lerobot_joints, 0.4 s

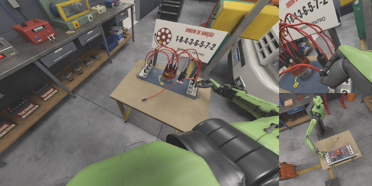R joints -29 72 60 37 138, 413 -589 142, 54 64 -55, 76 -65 -2, 4, tips 15 34 124, 16 59 126, 6 45 63, -10 43 55. Torso joints 777. Base. Head -18 56. Camera 118 -23 700, 53 -17 -83, -31 -95 0
{"j1.pos": -29.0, "j2.pos": 72.3, "j3.pos": 60.3, "j4.pos": 36.9, "j5.pos": 137.8, "grip.pos": 4, "thumb_x.pos": 15.1, "thumb_y.pos": 33.7, "thumb_z.pos": 123.8, "index_x.pos": 15.6, "index_y.pos": 59.0, "index_z.pos": 125.5, "middle_x.pos": 6.1, "middle_y.pos": 45.4, "middle_z.pos": 62.9, "ring_x.pos": -10.0, "ring_y.pos": 42.8, "ring_z.pos": 55.5, "t1.pos": 776.9, "forward.pos": 0.0, "left.pos": 0.0, "turn_left.pos": 0.0, "pan.pos": -18.1, "tilt.pos": 56.0}

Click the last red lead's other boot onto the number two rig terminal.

{"j1.pos": -26.6, "j2.pos": 68.7, "j3.pos": 60.8, "j4.pos": 34.6, "j5.pos": 137.7, "grip.pos": 0, "thumb_x.pos": 16.5, "thumb_y.pos": 43.2, "thumb_z.pos": 120.9, "index_x.pos": 17.3, "index_y.pos": 49.0, "index_z.pos": 122.3, "middle_x.pos": 6.0, "middle_y.pos": 45.5, "middle_z.pos": 62.8, "ring_x.pos": -9.9, "ring_y.pos": 42.7, "ring_z.pos": 55.6, "t1.pos": 776.9, "forward.pos": -0.3, "left.pos": 0.0, "turn_left.pos": 0.0, "pan.pos": -18.0, "tilt.pos": 56.0}
